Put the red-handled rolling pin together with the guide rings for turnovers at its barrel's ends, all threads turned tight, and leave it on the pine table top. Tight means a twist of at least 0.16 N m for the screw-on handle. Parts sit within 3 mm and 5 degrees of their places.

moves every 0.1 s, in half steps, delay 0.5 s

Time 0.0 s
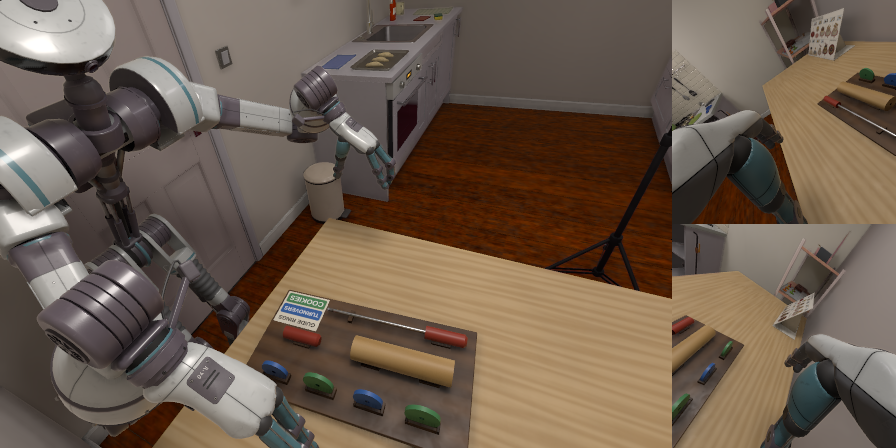C540 R461626298500600500590500455119t521486652i530630654m506630655e379664330 L502631454500600500411500545119t521514652i530370654m506370654e452639559

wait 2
B500503498
B500506497
B499509495
B499511494
B499514492
B499516491
B499519489
B499521487
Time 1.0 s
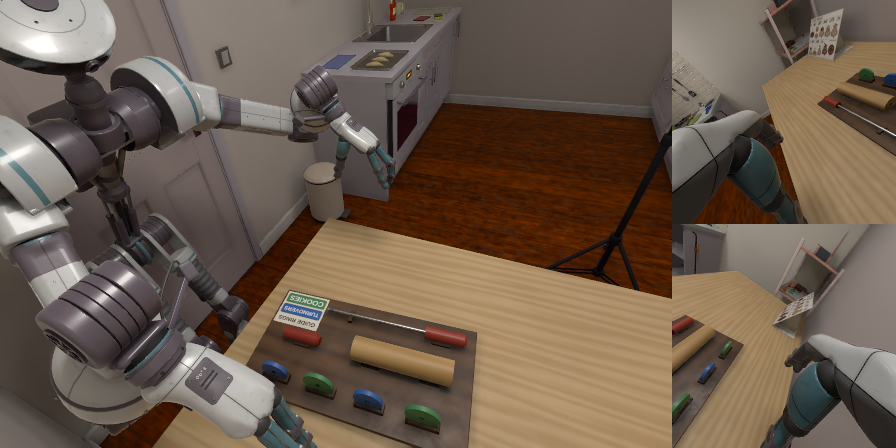C540 R461626298500600500589500455119t521486652i530630654m506630655e379664331 L502631454500600500411500545119t521514652i530370654m506370654e453639560

B499524486
B499526485
B499528484
B499530483
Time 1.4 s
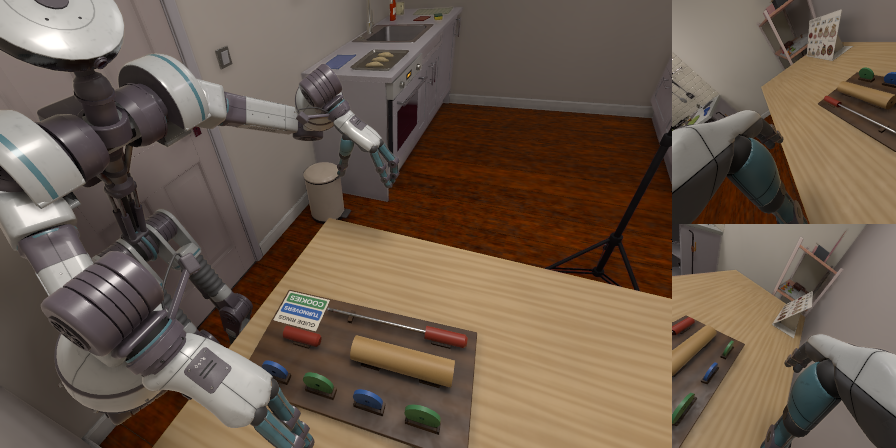C540 R460626301500600500588500453119t521486652i530630654m506630655e378664335 L505631456500600500412500548119t521514652i530370654m506370654e458639562

B498532482
B498534481
B498535479
B499536479
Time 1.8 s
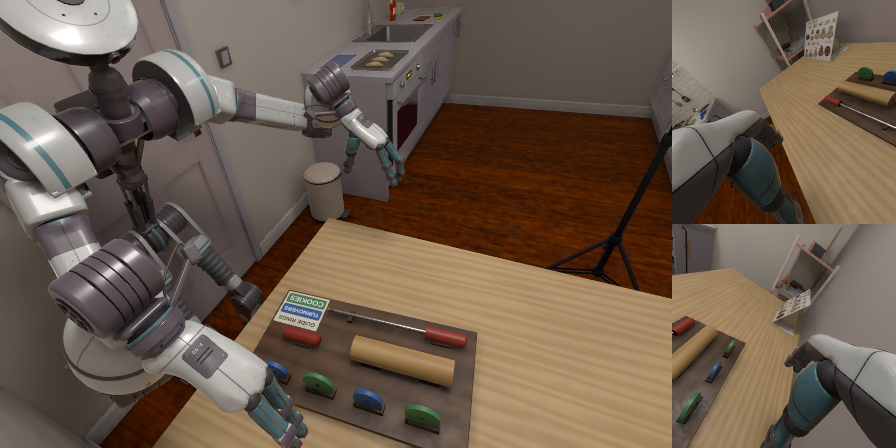C540 R458626305500600500586500449119t521486652i530630654m506630655e378664342 L509631458500600500414500551119t521514652i530370654m506370654e466639566

B499538478
B498539478
B498540477
B498540477
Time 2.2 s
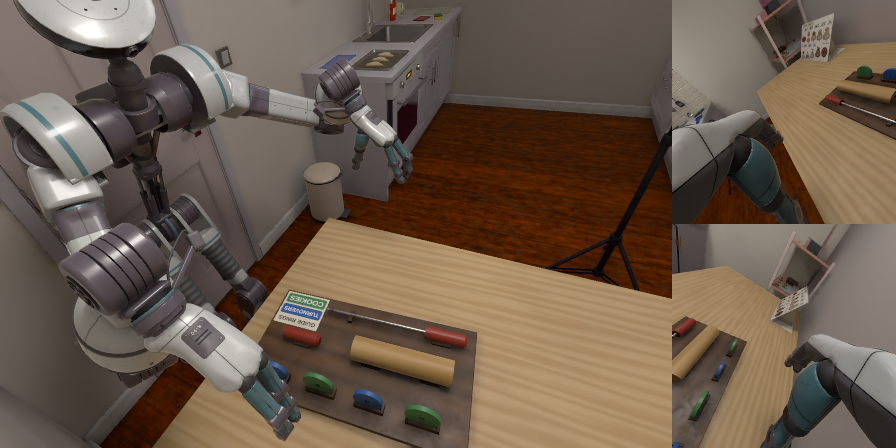C540 R455626311500600500583500445119t521486652i530630654m506630655e378664353 L515631461500600500417500556119t521514652i530370654m506370654e478639571

B499541476
B499541476
B498542476
B498541476
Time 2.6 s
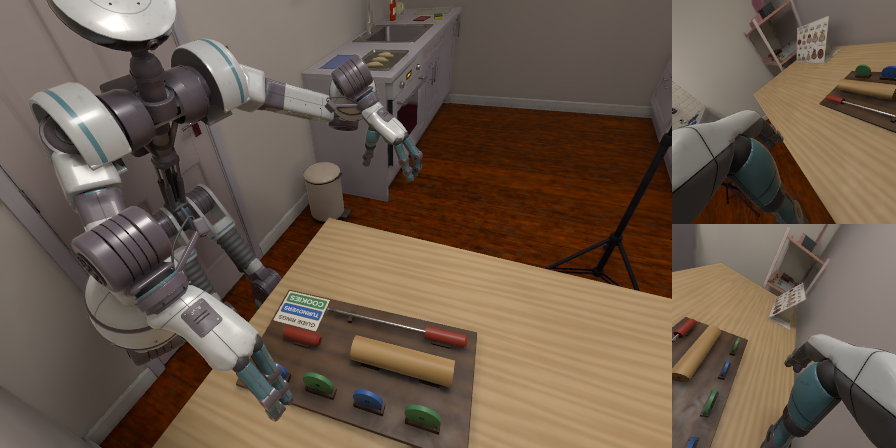C540 R453626318500600500579500439119t521486652i530630654m506630655e378664364 L522631464500600500421500561119t521514652i530370654m506370654e492639576

B498541476
B498541477
B498540477
B499539477
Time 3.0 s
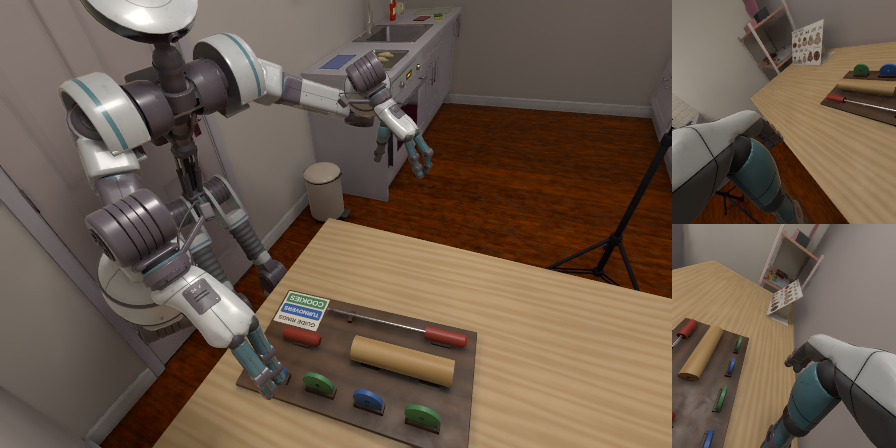C540 R450626326500600500575500434119t521486652i530630654m506630655e379664377 L530631467500600500425500566119t521514652i530370654m506370654e507639581

B499538478
B498537479
B498536480
B498534480
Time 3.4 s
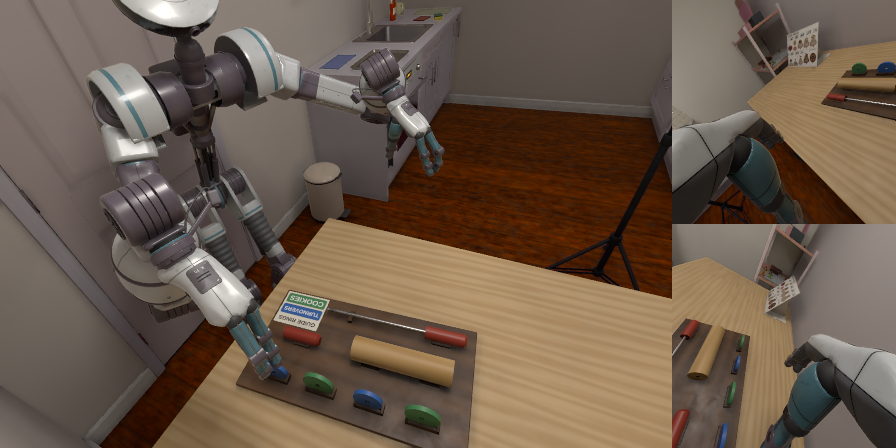C540 R449626334500600500570500429119t521486652i530630654m506630655e381664390 L538631469500600500430500571119t521514652i530370654m506370654e523639584

B499532481
B499530482
B499529484
B499527485
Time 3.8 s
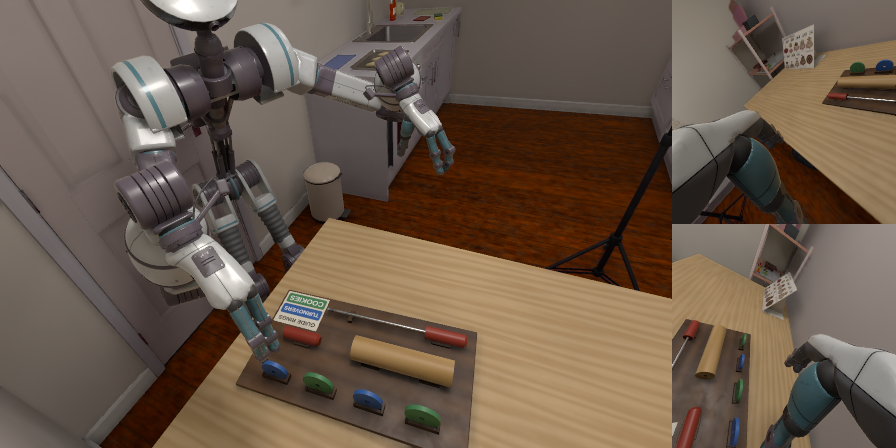C540 R448626342500600500566500424119t521486652i530630654m506630655e384664402 L545631470500600500435500576119t521514652i530370654m506370654e538639587

B499524486
B498522487
B498520489
B499517490
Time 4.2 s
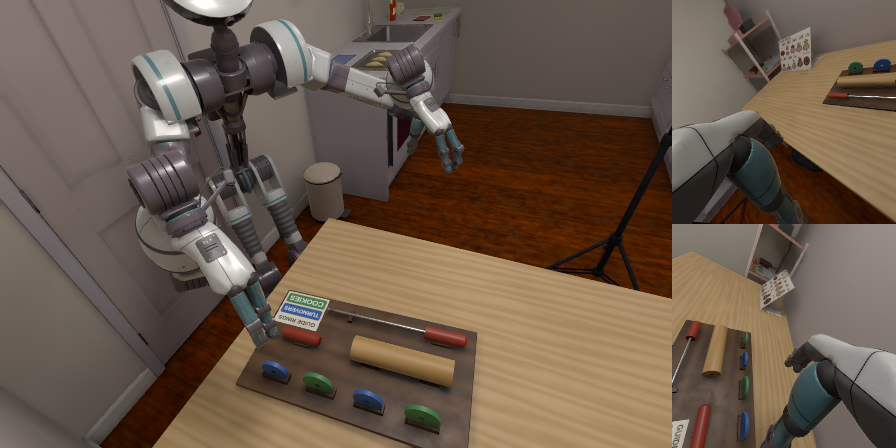C540 R447626348500600500561500421119t521486652i530630654m506630655e387664412 L552631471500600500439500579119t521514652i530370654m506370654e551639588

B500514492
B500512493
B499509495
B499506496
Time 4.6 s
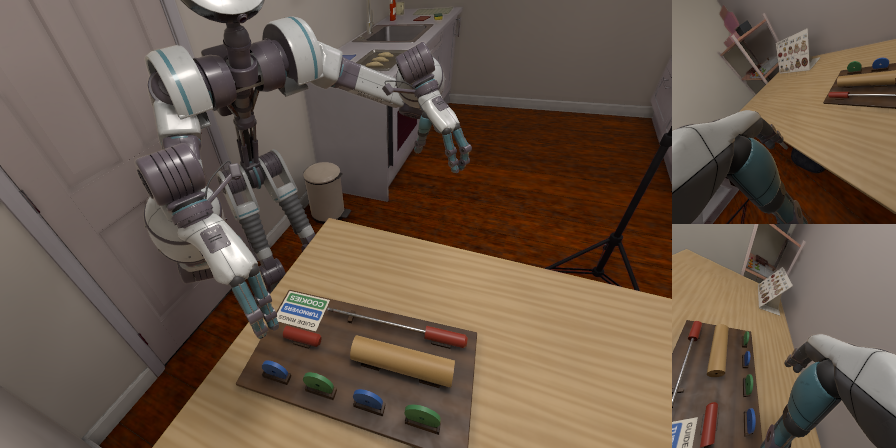C540 R447626353500600500558500419119t521486652i530630654m506630655e389664420 L556631472500600500442500582119t521514652i530370654m506370654e561639588

hold
hold
hold
hold
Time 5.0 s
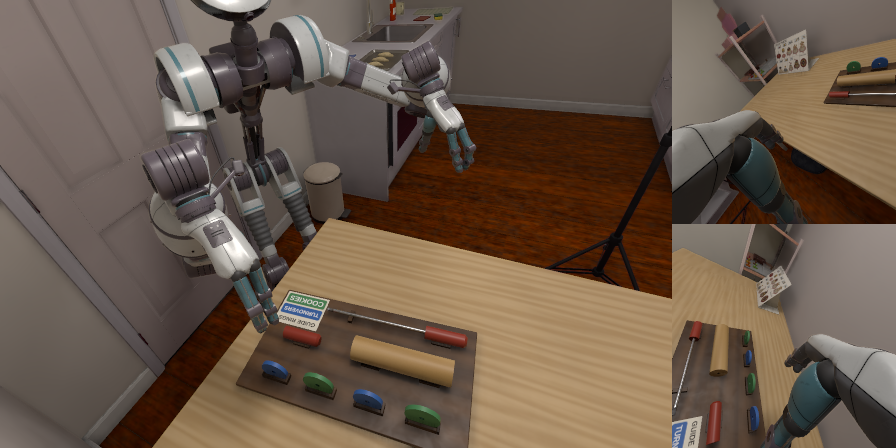C540 R447626355500600500556500417119t521486652i530630654m506630655e391664424 L559631472500600499444500583119t521514652i530370654m506370654e567639588

hold
hold
R500502500 L500502500
R500506500e496498509 L500504500e495496507
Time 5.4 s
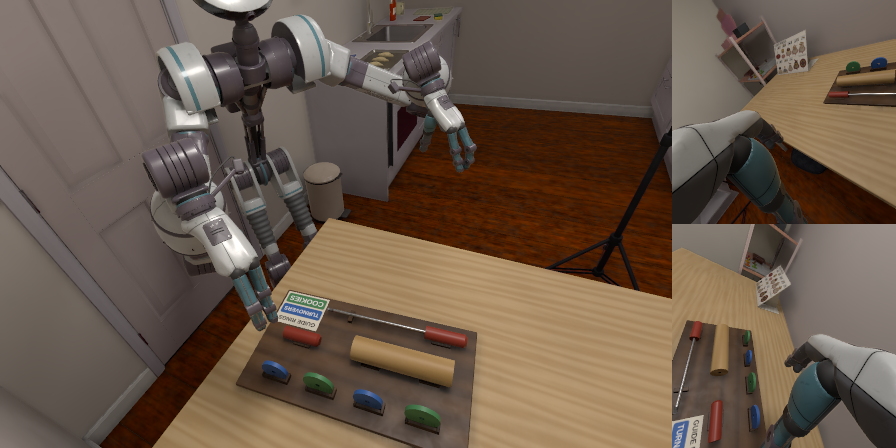C540 R447626356500600500556500417119t521486652i530630654m506630655e391664425 L559631472500600499445500583119t521514652i530370654m506370654e569639588

Re492492518 L500504500e490488515
R500502500e488482525 L500502500e485478519
Re485480531 Le483474523
Re482476535 Le479470525
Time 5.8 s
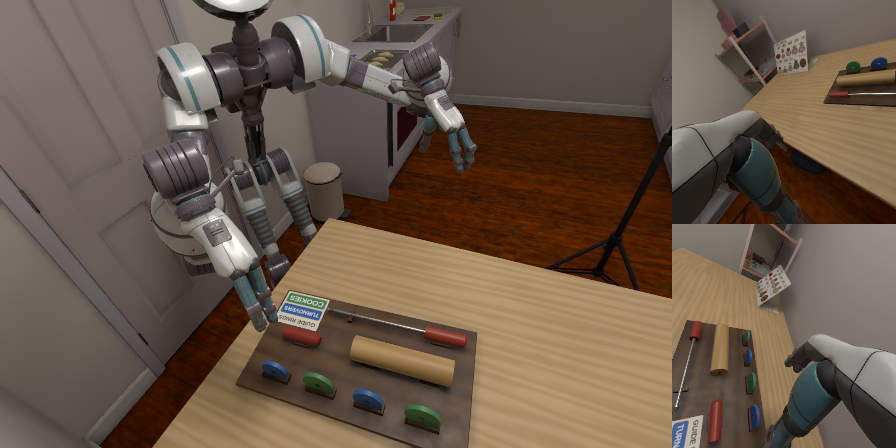C540 R447626356500600500556500417119t521486652i530630654m506630655e391664425 L559631472500600499445500583119t521514652i530370654m506370654e569639588

Re483472536 Le478470523
R500502500e485472535 L498502501e479472520
R500502500e488476529 Le483476518
R500500500e491480521 L500500500e487480514
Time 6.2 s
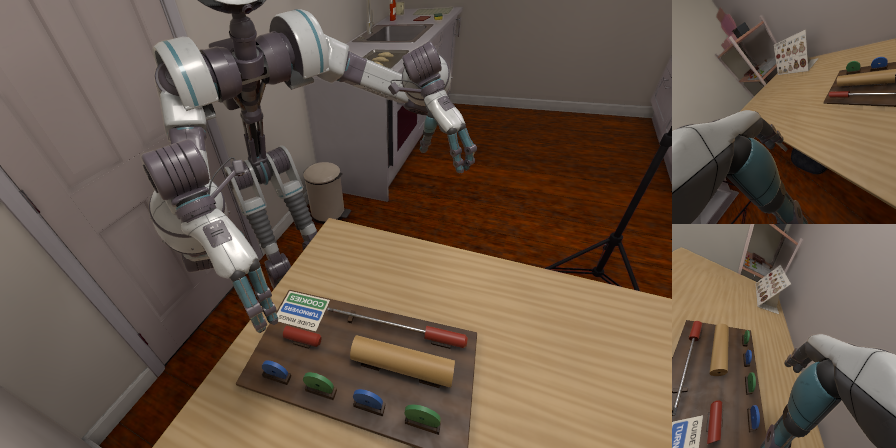C540 R447627356500600500556500417119t521486652i530630654m506630655e390662428 L560632472500600499444500583119t521514652i530370654m506370654e567637590

R500498500e494488515 L500498500e492486507
R500498500
L500500500
hold
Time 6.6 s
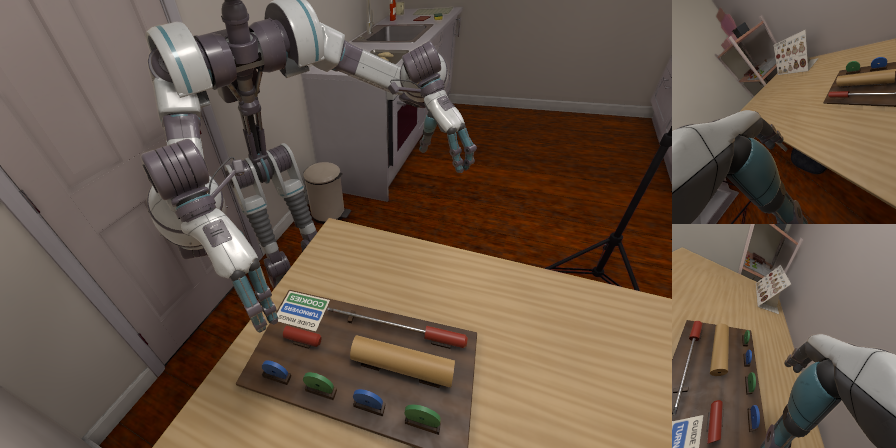C540 R447626356500600500556500417119t521486652i530630654m506630655e387656435 L559631472500600499445500583119t521514652i530370654m506370654e563630595

hold
hold
hold
Ri498500500m500490500
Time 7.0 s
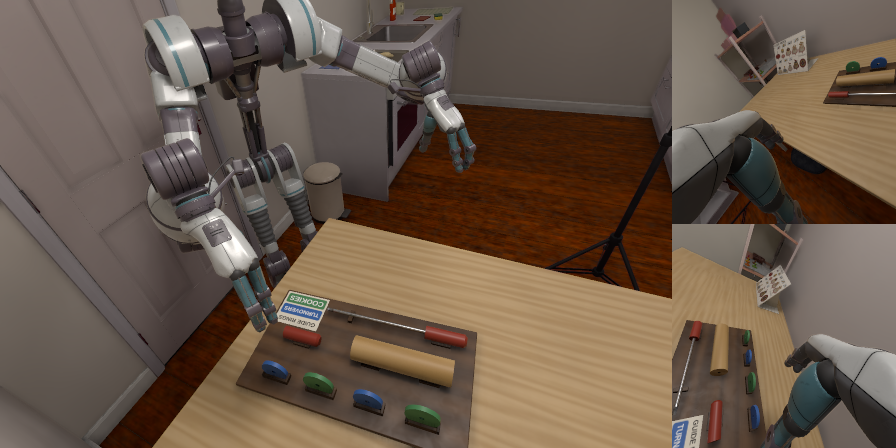C540 R447627356500600501556501417119t521486652i530630654m506630655e386653438 L559632472500600500445500583119t521514652i530370654m506370654e561627597

Ri496500500m500463493
Ri493500499m501436468
Ri494500499m502441450
Rm504467450
hold
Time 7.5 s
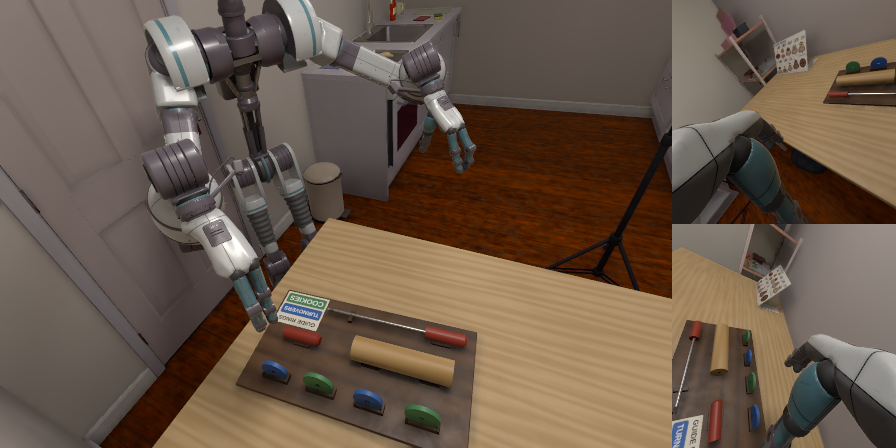C540 R447626356500600501556501417119t521486652i530630654m506630655e386653438 L559631472500600500444500583119t521514652i530370654m506370654e561627597

R500500500
Rm500500497
hold
L501500497t500499500i500501500m500502500
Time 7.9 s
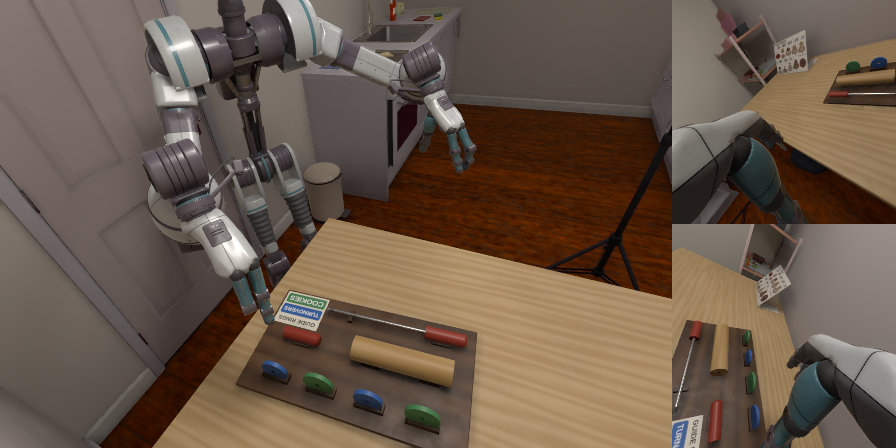C540 R447626356500600500556501417090t521486652i523629653m507565622e386653438 L559631472500600499444500583119t521514652i530370654m506370654e561627597

L499504489500504500500t500495501i500505501m500505500
L496510475500506500500t500492501i500508501m500508500
L489518451500512500500t500490501i500509501m500510500
L484524429499518498500t500490500i500510500m500511500
L481532410499522498500t500490500i500510500m500511500
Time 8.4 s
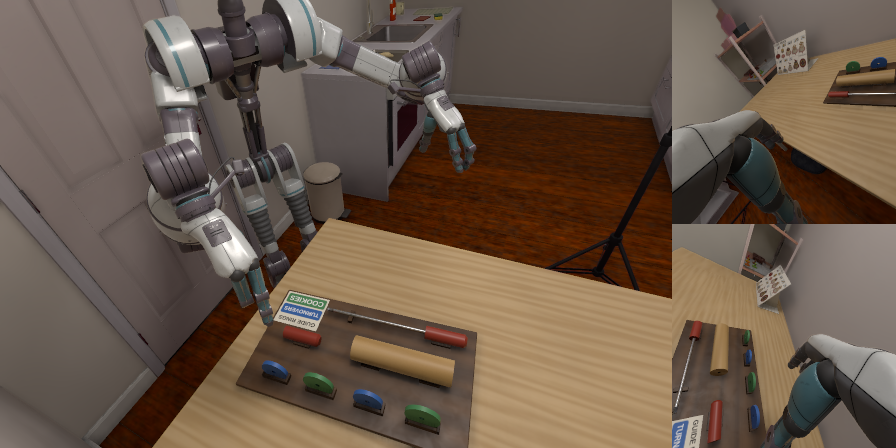C540 R447626356500600500556500417085t521486652i522629653m509555593e386653438 L559631472500600499444500583119t521514652i530370654m506370654e561627597

L479536402499524498500t500490500i500510500m500510500
L480536400499524498500t500490500i500510500m500510500
L480536400499524498500t500489500i500510500m500511500
L478536400497526499500t500489500i500510500m500511500
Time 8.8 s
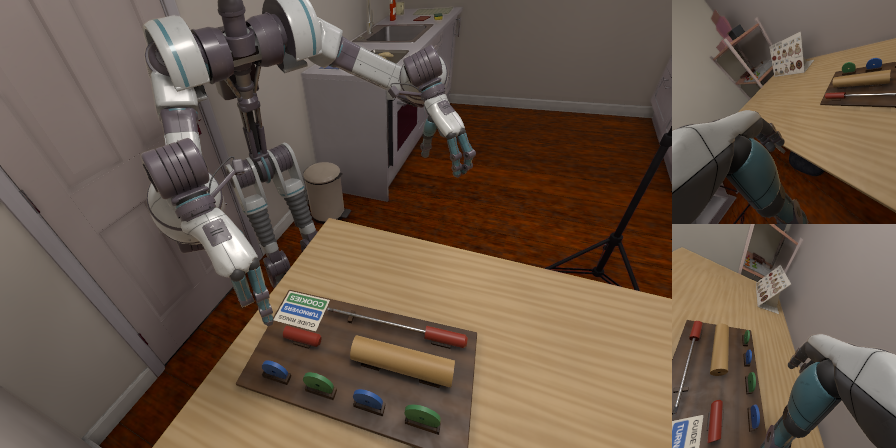C540 R447626356500600500556500417085t521486652i522629653m509555593e386653438 L558633467500600500448500586106t522505653i530380655m506378654e561629592

L478538400497526499500t500490500i500510500m500511500
L479538402499524498500t500491500i500511500m500511500
L481536401499524498500t500491500i500506500m500505500
L480536400497526499500t500498500i500506500m500505500
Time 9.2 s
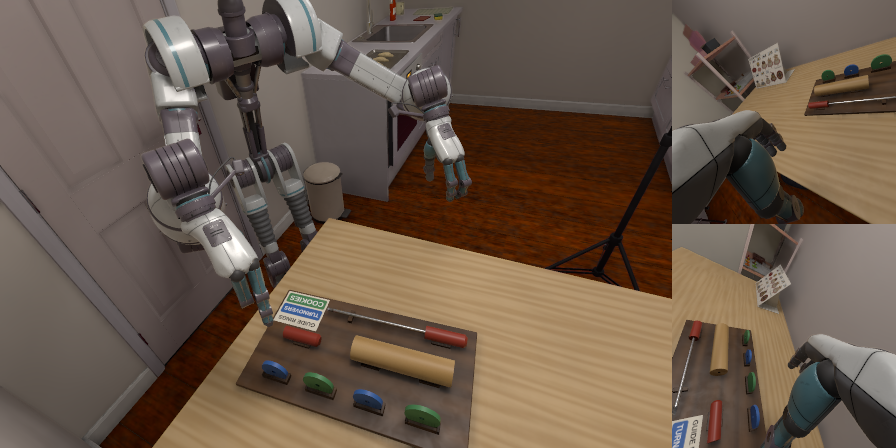C540 R447626356500600500556500417085t521486652i522629653m509555593e386653438 L554641447501600500463500593079t522492653i530393655m506392654e558634575

L480536400497526499500t500498500
L481538401497524499500t500501500i500502500m500501500
L481536401499524498500t500492499i500506499m500502500
L479538402499524498500t500499500i500500499m500501500
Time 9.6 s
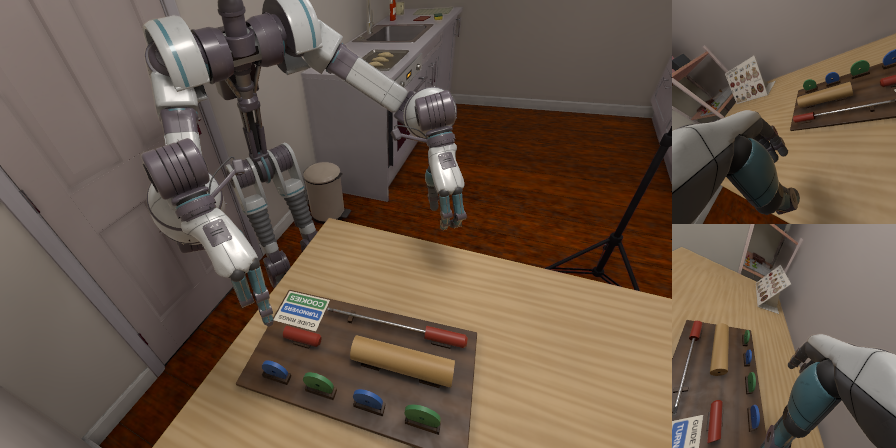C540 R447626356500600500556500417085t521486652i522629653m509555593e386653438 L550648426501600500481500598053t522479653i530406655m506407655e554637557

L478536400496524497500t500498500i500500499
L481542401496524497500i500497500
L481544406499524498500
L484546416499522498500
